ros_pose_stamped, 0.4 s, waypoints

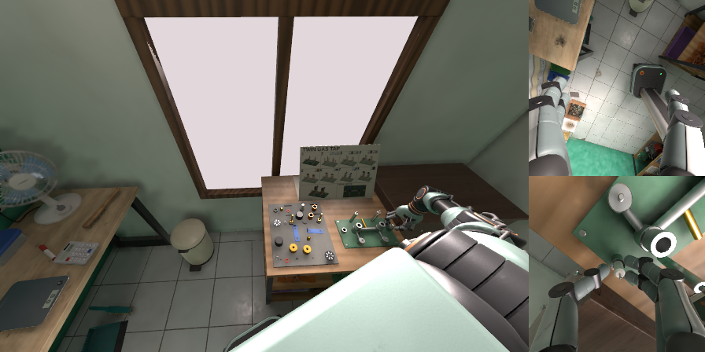R 228 -756 49, 7 3 -100, 89 45 7, 19, tips 0 -18 145, 12 17 147, -12 18 146. L 388 452 466, 1 -1 -100, 0 -100 1, 126, tips 0 75 145, 12 -74 147, -12 -74 147. Base. Head -26 46. Camera 125 -36 805, 63 -30 -72, -43 -90 0
right_pose: {position: {x: 0.2279, y: -0.7559, z: 0.0493}, orientation: {x: 0.524, y: 0.851, z: 0.029, w: 0.021}}
right_gripper: {position: 0.0190}
right_thumb: {thumb_x: 0.0000, thumb_y: -0.0185, thumb_z: 0.1455}
right_index: {index_x: 0.0115, index_y: 0.0173, index_z: 0.1465}
right_middle: {middle_x: -0.0115, middle_y: 0.0180, middle_z: 0.1463}
left_pose: {position: {x: 0.3881, y: 0.4518, z: 0.4658}, orientation: {x: 1.000, y: 0.000, z: 0.007, w: 0.004}}
left_gripper: {position: 0.1261}
left_thumb: {thumb_x: 0.0000, thumb_y: 0.0751, thumb_z: 0.1454}
left_index: {index_x: 0.0115, index_y: -0.0741, index_z: 0.1465}
left_middle: {middle_x: -0.0115, middle_y: -0.0741, middle_z: 0.1465}
base: {forward: 0.0000, left: 0.0000, turn_left: 0.000}
head: {pan: -0.449, tilt: 0.801}

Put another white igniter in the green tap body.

right_pose: {position: {x: 0.2278, y: -0.7568, z: 0.0743}, orientation: {x: 0.524, y: 0.851, z: 0.028, w: 0.025}}
right_gripper: {position: 0.0194}
right_thumb: {thumb_x: 0.0000, thumb_y: -0.0184, thumb_z: 0.1457}
right_index: {index_x: 0.0115, index_y: 0.0180, index_z: 0.1462}
right_middle: {middle_x: -0.0115, middle_y: 0.0185, middle_z: 0.1463}
left_pose: {position: {x: 0.3883, y: 0.4516, z: 0.4658}, orientation: {x: 1.000, y: 0.000, z: 0.007, w: 0.004}}
base: {forward: -0.0001, left: -0.0001, turn_left: 0.000}
